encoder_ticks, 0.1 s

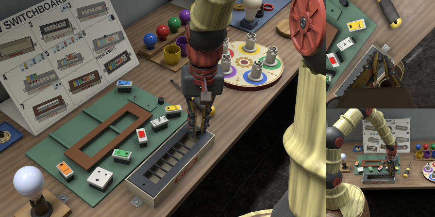R joints 37 17 42 95 1 26 6, 436 -297 840, 0 1 -100, -68 -73 -1, 14. Torso joints 248. Camera 27 243 1533, 51 -52 -68, -72 -69 -1
2464,2244,2521,3130,2061,2342,2112,14,248

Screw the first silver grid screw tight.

2466,2245,2522,3128,2059,2346,1764,14,248
